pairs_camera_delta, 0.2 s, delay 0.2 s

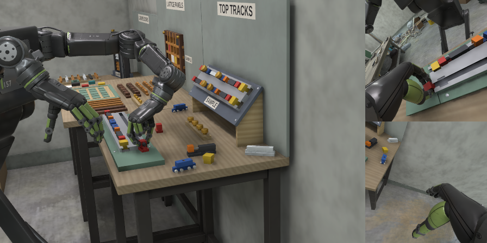R -244 33 1053, 6 96 29, 100 -4 -7, 96, tips 15 -12 123, 21 106 124, 4 106 125, -13 107 122, -28 104 102. L -129 62 1497, 3 96 27, 93 -13 36, 15, tips 16 -31 124, 24 -61 125, 6 -60 125, -10 -43 56, -22 -42 51. Base. Camera 516, -6 -96 -28

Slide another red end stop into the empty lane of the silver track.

R: position x=+0 y=+0 z=+0 | L: position x=-5 y=-3 z=+12 rotation rx=+0.5 ry=+7.4 rz=+1.9 grip=-14 thumb thumb_x=+2 thumb_y=-21 thumb_z=-7 index index_x=-2 index_y=+10 index_z=-3 middle middle_x=-1 middle_y=+11 middle_z=-4 ring ring_x=+0 ring_y=+0 ring_z=+0 little little_x=+1 little_y=+1 little_z=+0 | base forward=+0 left=+0 turn_left=+0.0
